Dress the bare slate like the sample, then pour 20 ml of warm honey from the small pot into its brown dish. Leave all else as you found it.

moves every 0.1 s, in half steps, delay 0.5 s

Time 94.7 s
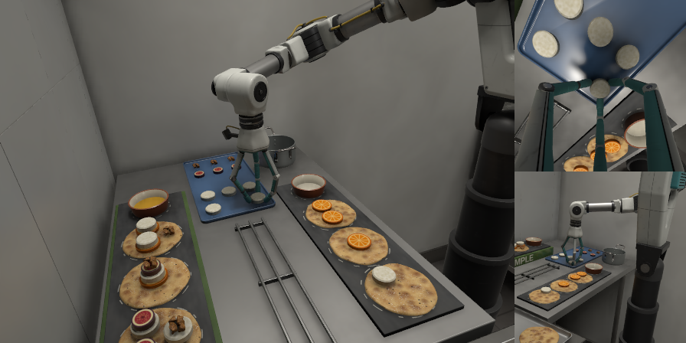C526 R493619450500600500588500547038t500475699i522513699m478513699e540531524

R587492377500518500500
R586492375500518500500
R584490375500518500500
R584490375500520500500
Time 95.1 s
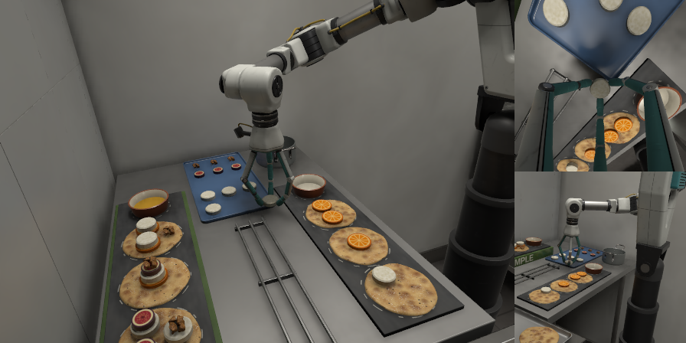C526 R503614436500600500591500541038t500475699i522513699m478513699e538533519

R585492377500520500500
R587492377500520500500
R587492377498520500500
R586490375498520500500
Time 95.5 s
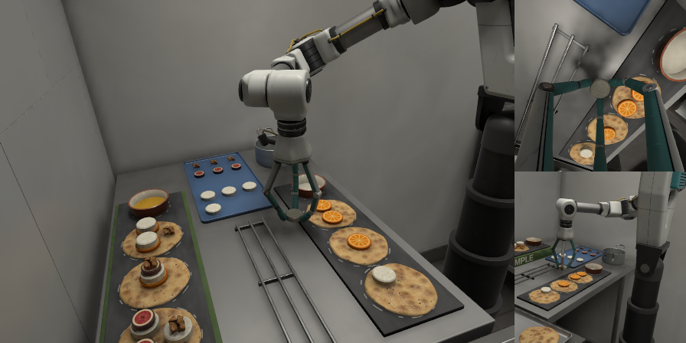C526 R516613416500600500595500532038t500475699i522513699m478513699e534539505

R584492375498520500500
R587492377500518500500
R585494379500516500500
R583496384500514502500e521504379
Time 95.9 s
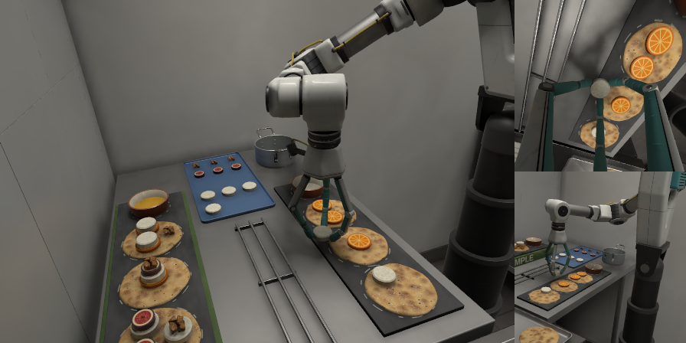C526 R530612397500600501598500522038t500475699i522513699m478513699e532545487

R572506397500512502500e516492396
R560518414e518494416
R541530442498506500500e517502446
R525534467e516510474
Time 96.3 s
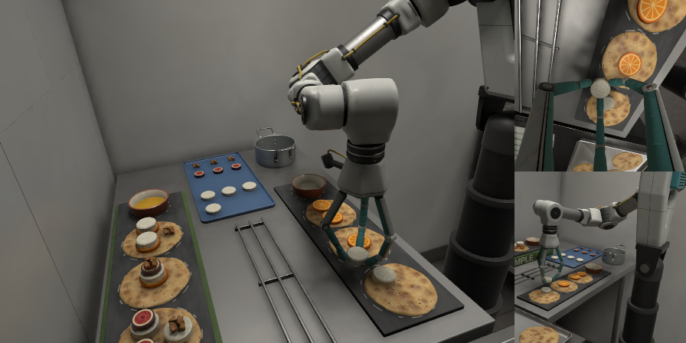C526 R541612379500600500599500512038t500475699i522513699m478513699e534550467

R513530487
hold
hold
Ri494498499m507498499
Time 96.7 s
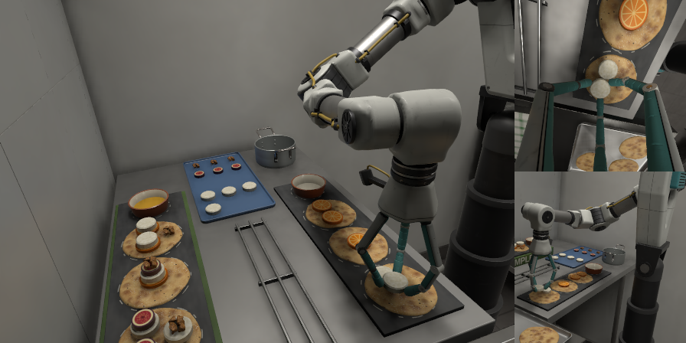C526 R554613361500600501600500505038t500475699i522513699m478513699e537550449

hold
hold
Rt500501500i497498499m503498499
R502496500t500499500i500499500m500499500
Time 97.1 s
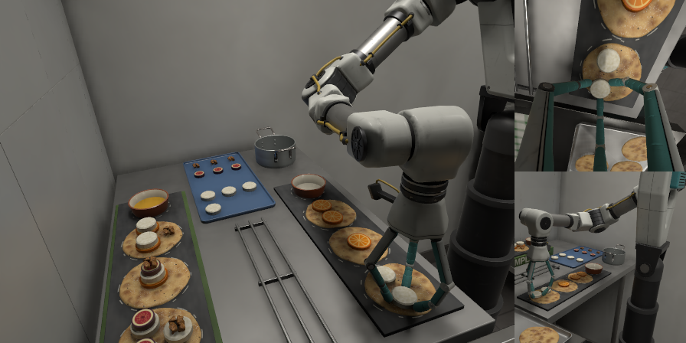C526 R556617358500600500600500504038t500475699i522513699m478513699e539552445

R502492500t500499500i501500500m499500500
R502488498t500498500i501501500m498501500
R502476498t500498500i502501500m498501500
R500464502t500497500i502502500m497501500
R485458528t500495500i505503500m495503500
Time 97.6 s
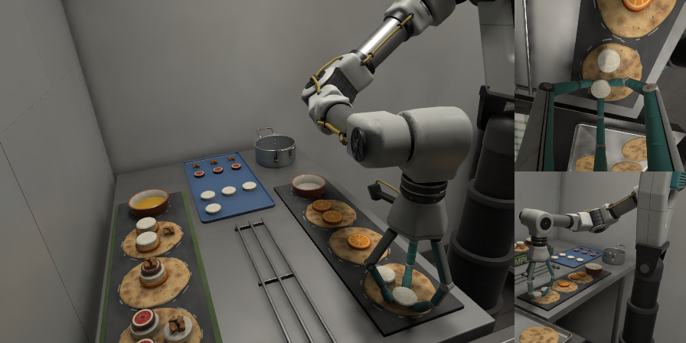C526 R556618358500600500600500504038t500475699i522513700m478513700e539552446

R466462560502500500500t500495500
R446474588
R436486607
R433496615
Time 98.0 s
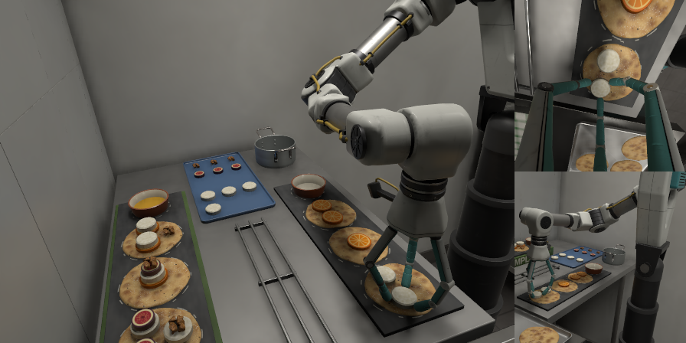C526 R556616358500600500600500504042t500472699i524514700m476514700e539551445

R431500619
R431502619500498500500
R429502617
R429500617
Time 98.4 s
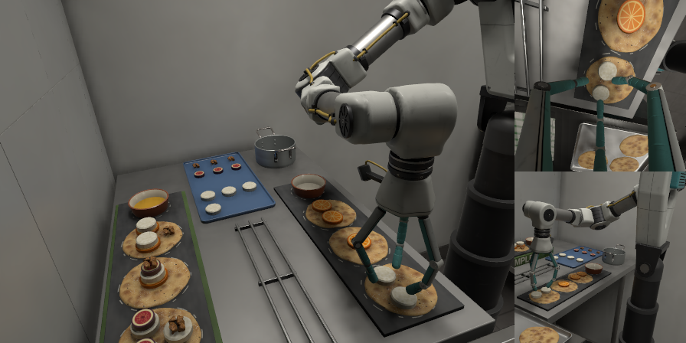C526 R551610365500600500600500504053t500467699i528517700m471517700e535549452

R429500617
R429500619
R429500619502498500500
R429500617
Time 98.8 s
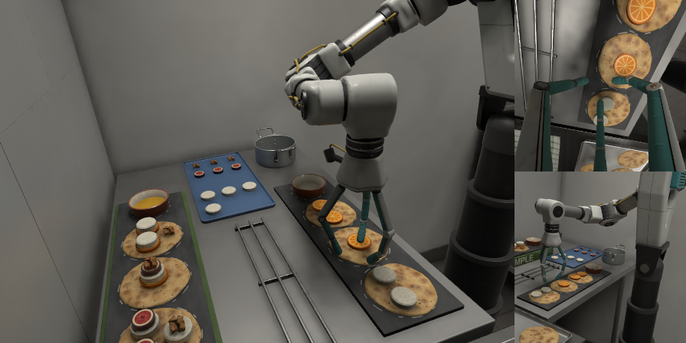C526 R540610384500600500600500504054t500467699i529517700m471517700e531546472

R429502617
R429502619
R429502619500498502500
R429500619
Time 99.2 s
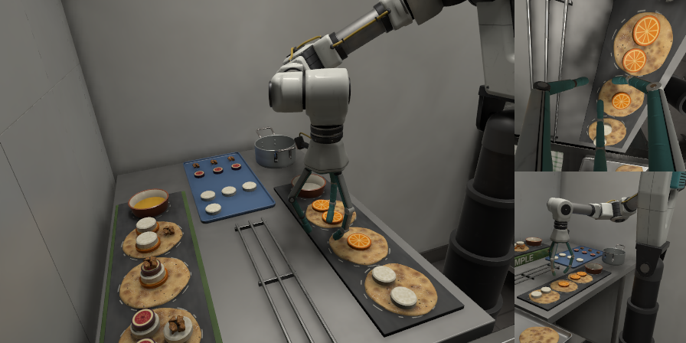C526 R528611403500600499600500505054t500467699i529517700m471517700e531542492

R429500617
R429500617
R431500617
R431502617
